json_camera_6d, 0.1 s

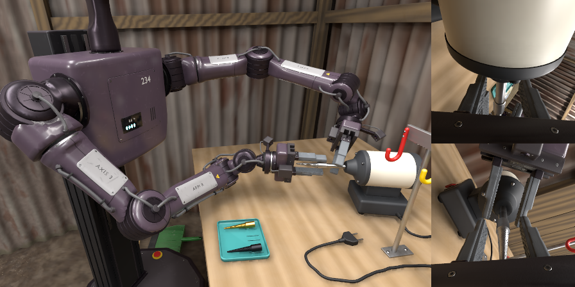R 290 61 730, 98 5 -17, -7 -78 -62, 40. L 334 62 721, -43 81 -41, -12 -50 -86, 40. Base. Camera 485, -2 -91 -42
{"right": {"position": [0.290, 0.061, 0.730], "rotation": [0.168, -0.624, 0.764, -0.068, -0.780, -0.622], "gripper": 0.040}, "left": {"position": [0.334, 0.062, 0.721], "rotation": [0.895, 0.316, -0.315, -0.124, -0.501, -0.856], "gripper": 0.040}, "base": [0.000, 0.000, 0.000]}

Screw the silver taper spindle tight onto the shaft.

{"right": {"position": [0.290, 0.061, 0.730], "rotation": [0.167, -0.624, 0.764, -0.069, -0.780, -0.622], "gripper": 0.040}, "left": {"position": [0.334, 0.062, 0.722], "rotation": [0.895, 0.317, -0.313, -0.122, -0.501, -0.857], "gripper": 0.040}, "base": [0.000, 0.000, 0.000]}
